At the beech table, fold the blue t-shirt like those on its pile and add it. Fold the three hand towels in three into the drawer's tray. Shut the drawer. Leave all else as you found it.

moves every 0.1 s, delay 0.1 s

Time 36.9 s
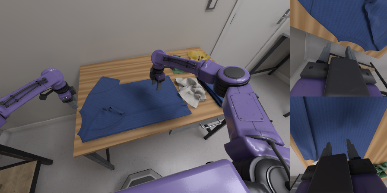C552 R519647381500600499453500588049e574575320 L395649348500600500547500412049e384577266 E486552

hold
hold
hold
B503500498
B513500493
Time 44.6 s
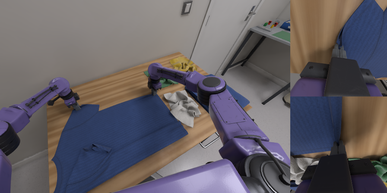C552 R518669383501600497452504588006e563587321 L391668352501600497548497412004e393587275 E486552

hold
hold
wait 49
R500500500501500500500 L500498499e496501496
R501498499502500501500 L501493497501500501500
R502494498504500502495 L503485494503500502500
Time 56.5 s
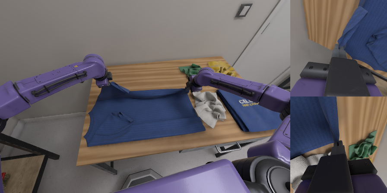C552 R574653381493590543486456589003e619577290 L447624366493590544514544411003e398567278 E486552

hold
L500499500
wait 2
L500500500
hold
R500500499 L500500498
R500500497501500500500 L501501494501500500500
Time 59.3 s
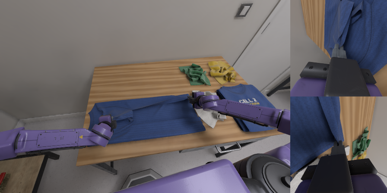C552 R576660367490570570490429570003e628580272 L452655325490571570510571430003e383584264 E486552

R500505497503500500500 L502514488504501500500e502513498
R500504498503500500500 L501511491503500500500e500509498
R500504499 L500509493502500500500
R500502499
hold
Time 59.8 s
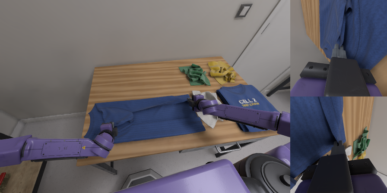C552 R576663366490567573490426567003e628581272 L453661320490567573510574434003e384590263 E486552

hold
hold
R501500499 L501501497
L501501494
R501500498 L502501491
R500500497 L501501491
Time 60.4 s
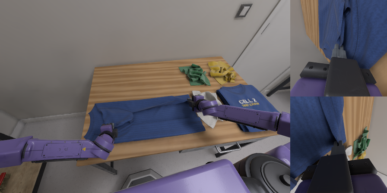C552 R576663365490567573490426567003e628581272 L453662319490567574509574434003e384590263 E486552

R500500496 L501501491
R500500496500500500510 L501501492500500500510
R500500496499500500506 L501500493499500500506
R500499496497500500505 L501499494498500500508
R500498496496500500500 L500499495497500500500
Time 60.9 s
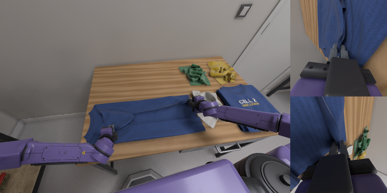C552 R576664364490567573491426567012e628580271 L454662316490567573509574434009e384591263 E486552

R501498496495500500512 L500498495496500500512
R501498496495500499500 L500498495496500500500
R501498495494500499500 L501499494495500499500
R501499493491500498500 L502500492492500499500
R501500491488500498504 L502501489488500498504
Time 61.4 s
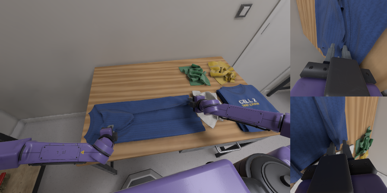C552 R577663363490572569490431571026e629580270 L454662314490571570509571430026e383590262 E486552

R501501489485500498500 L502501486485500498500
R501502486484500498500 L502502485484500497500
R501503485484500498500 L503503483483500497500e498492499
R500503483483500498500 L503503483483500497500e499494499
R500503483483500497500 L503503482483500498500
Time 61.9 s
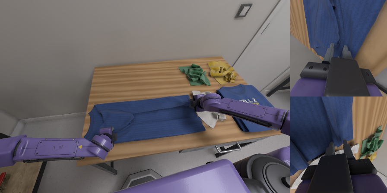C552 R577663358493584554489445583030e629580270 L455662309492583556511556418030e382586262 E486552

R500502483482500497500 L502502483482500498503
R500502483482500497500 L502502482482500498503
R500501483482500498500 L502501483481500497500
R500502483482500498500 L503501482481500497500
R499501483483500498500 L503500483482500497500
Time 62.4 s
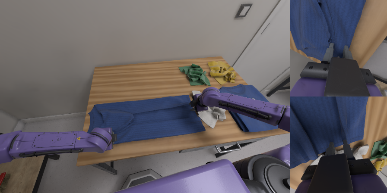C552 R577664352495594535487465593030e628579273 L455663302495593536513536408033e382583263 E486552

R500501488488500498500 L502501487487500498500
L501500493e501502500
Le500503499
R500500499
hold
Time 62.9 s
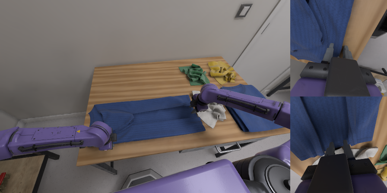C552 R577665347497598518487482597030e627579276 L456664297498598518513518403033e382582263 E486552

hold
R499497499499500500503 L500497500499500500500
R497493499497500500504 L499493500497501500500
R495487498496501499500 L498489500496501500500
R493483498495502499500 L498485500495502499503
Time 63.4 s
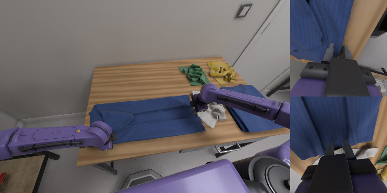C552 R577665346498599517487483598034e627579276 L456663297498598517513517402033e382582263 E486552

R491480497494502499500 L497482501494503499500
R488478496493502499505 L497480501493503499503
R485477495491502499500 L496480502491503499500
R482478495491503499500 L495481502491504499500
R478483496492504499500 L494484504492505499500
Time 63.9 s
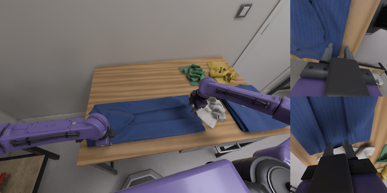C552 R573656345499600508489492599039e625578279 L455656297499600508510508401039e381577262 E486552

R475488496494506499500 L493488505494506500500
R471492496496507500500e490500518 L491492507497507500500e497500497
R468493495498508500503 L490494509498508500504
R465494494499508500500 L488495513499508500500
R462494494500509500500 L487495516500508500500
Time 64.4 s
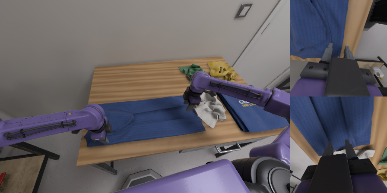C552 R563651343500600500497500600042e621577286 L452651299500600500501500400041e380574261 E486552

R459495494500509500500 L486495520500508500500
R456496494500509501500 L485496523500508500500
R453496493500508501500 L484496526500508500500
R450496493500508501503 L483496528500509500500e500504501
R447496492500508500500e470497530 L481496532501509500503
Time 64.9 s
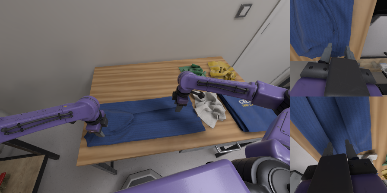C552 R547649341500600500509500600042e614575296 L447649307500600500490500400043e380574260 E486552

R444497492500509500504 L480497534501509500500
R441498491500509500500 L478497538501508500500
R438497491500509500500 L477497540500508500500
R435498490500508501500e448496531 L476497543500508500500
R433498490500508501500e446496528 L475498545500508500500
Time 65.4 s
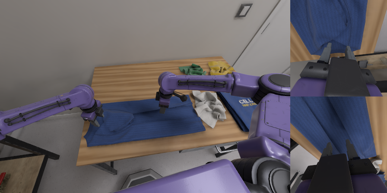C552 R524647338501600500521500598046e600572309 L439647321500600500478500402046e381575262 E486552

R431498490500508501503e442499525 L475498546501508500500
R432499490500508501500e440498521 L475499546501508500503
R434499490500508501500e442497516 L476499545501507500500
R438499491500507501500e443500512 L477499542501506500500
R445499492500506501500e450499507 L480500538501505501500
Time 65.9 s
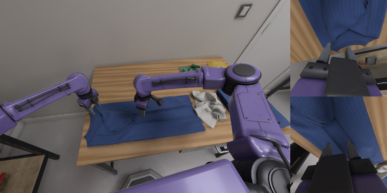C552 R497647334501600500532500595049e577571319 L429647339500600499467500405049e387577269 E486552

R451499493500505500500e454501504 L482499534501505501500
R459500494501504500500e460503502 L485500528501504501500
R466499496501503500500e468502500 L487499523501504500500e513503511
R478500497500502501500 L492500515e509502508
R489500498500501501500 Le504504503
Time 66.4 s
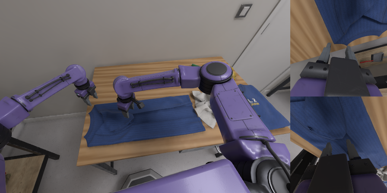C552 R478648332501600500539500592049e558572321 L422647353500600500461500408049e393579275 E486552

L499499503
hold
R500500500 L500500500
hold
B504500500
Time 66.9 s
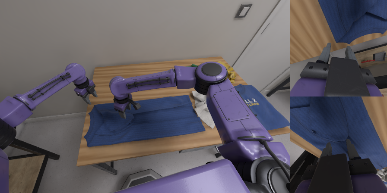C552 R475647331500600500540500592049e555572321 L420647355500600500460500408049e394580276 E486552

B517500500
B532500500
B540500500
B537500500
B524500500
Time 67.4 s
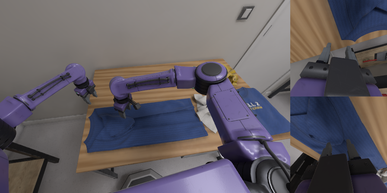C552 R475647332500600500540500592049e555572322 L420647355500600501460501408049e394580276 E486552

B509500497
B500500490
B498500480
R503498495 L503496495 B499500470
B500500460
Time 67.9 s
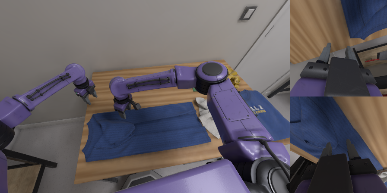C552 R475647331500600500540500592049e556572321 L421647355500600501460501408049e394580276 E486552

L500506508 B500500451
R500502504 L500503505 B500500443
R502498498 L502498499 B500500435
B500500429
B500500423
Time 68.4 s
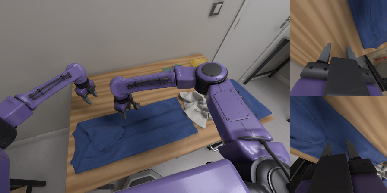C552 R475648331500600500540500592049e556572320 L421648355500600500460500408049e395580276 E486552

B500500419
R500501502 L500501502 B500500415
L501500500 B500500413
B500500412
B500500413
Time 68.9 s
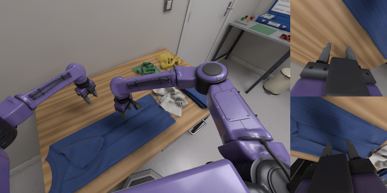C552 R475648331500600500540500592049e556572320 L421648355500600500460500408049e395580276 E486552

B500500414
R499500500500501500500 B500500417
B500500421
B500500426
L500499499 B500500432
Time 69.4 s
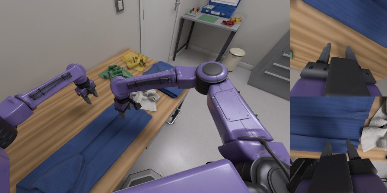C552 R475648332500600500540500592049e556572321 L421648355500600500460500408049e395580276 E486552

B500500439
B500500447
R499500499 B500500456
R499500499 L499500499 B500500466
R499500499500499500500 L498500499 B500500476
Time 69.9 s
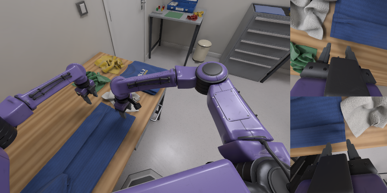C552 R475648332500600500541500591049e557572320 L421647355500600500460500408049e396580278 E486552

B500500485
R498500499 L498500499
hold
hold
hold
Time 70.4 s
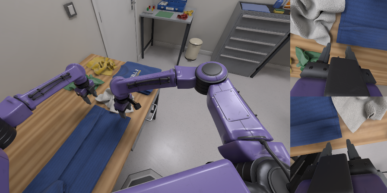C552 R475648331500600500540500592049e555572321 L421647355500600500460500408049e394580276 E486552

hold
hold
E514502
E542505
E576509
E604511
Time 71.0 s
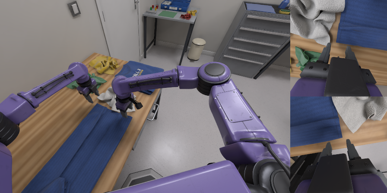C553 R479647332500600500544500590049e559572318 L426647358500600500456500410049e397580281 E489552

E615513
E606512
E577509
hold
hold
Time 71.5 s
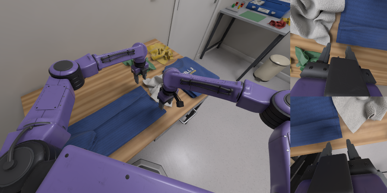C556 R533646330500600500582500557049e596571279 L500646379500600500417500444049e436579326 E518556

hold
hold
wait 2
R500501500 L500501500
R499506500500500501500 L499506499500500501500
R498513501499499502500 L498513498499499502500
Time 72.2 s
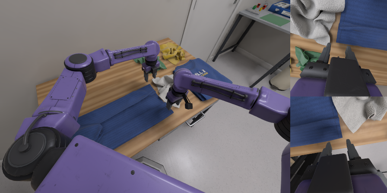C556 R540646328500600500586500551049e599570272 L510646379500600500414500449049e442579330 E522556

R496521502498499503500 L496521497498499503500
R495527503498499503500 L496528497497499504500
R495531503497499504500e494524503 L495531497497499504500
R496531503498499504500 L496531497497499505500e511515497
R496529502498499505500 L496529497498498505500
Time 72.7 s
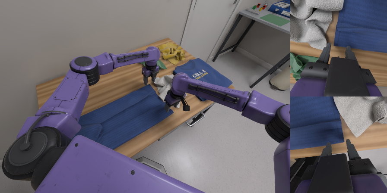C556 R538656329496600497585505552049e597576273 L509656378496600497414495448049e445582330 E522556

R497526501498499504500 L498525497498498505500
R499521501498499503500 L499521498
R499518500499499502500 L499518499
R500515500 L499516500
R500512499 L500513500
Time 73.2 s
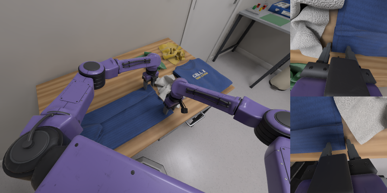C556 R537665329491599494584511553049e596584274 L508665377491599494416489447049e450587329 E522556

R500509500 L500509500
R500506500
L500503500
R500502500
hold
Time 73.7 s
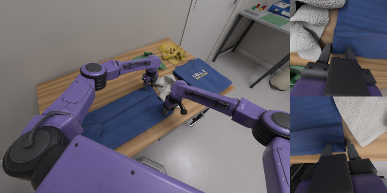C556 R538668330491599495584510553049e595585274 L508668378491599495416490447049e451588329 E522556

hold
R499502499499500501495 L499503499499500501495
R497502498498500502489 L497503498498500502489
R496502498498500503500 L496503497497500503500
R495502497498500504493 L495503497497500504493
R494502496498500504500 L494503496497500504500
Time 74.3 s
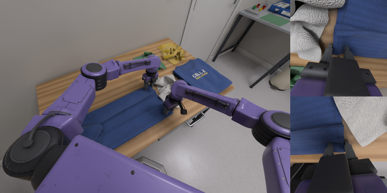C556 R537668329490599493584512553032e595585274 L507668377490599493416488447031e451588329 E522556

R494502496497500504493 L494503497497500504494
R494502496497500504500 L493503496497500504500
R494502497497500504493 L494503496497500504492
R493502496 L493503496
R494502497499500502493 L494503496499500502493
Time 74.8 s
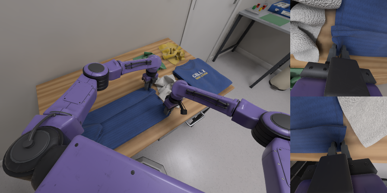C556 R535668328485598491583517553019e595586274 L506668376485598491417482447019e453588329 E522556

R493502496 L493503496
R494501497500500501496 L494502497499500501496
R495501498 L494502498
R497501498 L495502499
R498501499 L497502499500500500500
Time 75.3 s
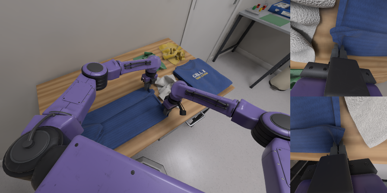C556 R533668327484598490583519553008e595587274 L504668375484598490417481448007e452588329 E522556

R498501499 L497502499
hold
R499501499499500499495
L499502500500500500495
R500501500 L498502500
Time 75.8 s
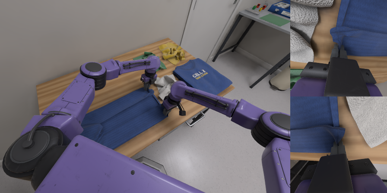C556 R533668327484598490583519552005e595587274 L503667375484598490417481448007e451587329 E522556

R500501500500500500500
hold
hold
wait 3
R500499500 L499500500
R500497500500500499500 L499498500
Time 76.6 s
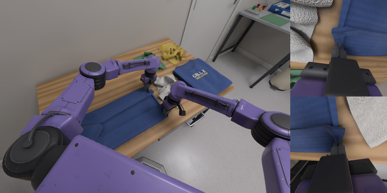C556 R533668327484598490583519552005e595586274 L503667374484598490417481448005e450587329 E522556

R499495500e500500500 L498496500501500499500
R499492500501500498500 L498492500501500498500e490498501
R499488500501500498500 L499489500e489497500
R500485500502500498500 L499485499501500498500
R500481500502500498500 L500481499501500498500
